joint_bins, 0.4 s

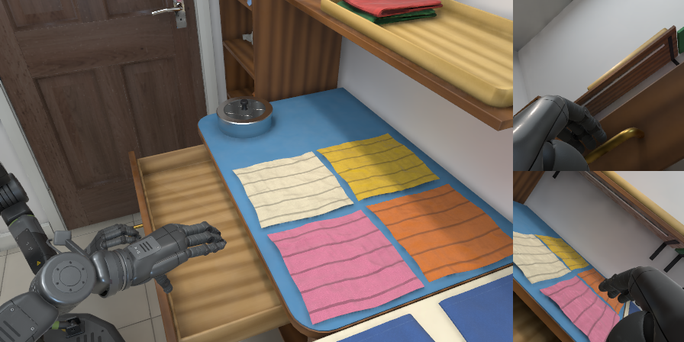R joints 58 90 -55 134 -143 30 -125, 477 -280 922, 48 17 -86, 81 29 50, 96, tips 15 -12 123, 21 106 124, 4 106 125, -13 107 122, -28 104 102. L joints 8 18 -70 87 -114 -79 117, 372 29 678, 97 -1 -24, -24 0 -97, 34, tips 15 -22 124, 21 -71 125, 4 -71 125, -12 -72 121, -27 -74 109. Torso joints 192. Base. Camera 440 -760 1470, 26 75 -61, 94 -35 -3

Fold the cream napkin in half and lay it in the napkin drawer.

128 128 128 128 128 128 128 255 128 128 128 128 128 128 128 128 128 128 128 128 128 128 128 125 129 127 131 127 127 126 90 128 128 128 128 128 128 128 128 128 128 128 128 128 128 128 128 128 128 128
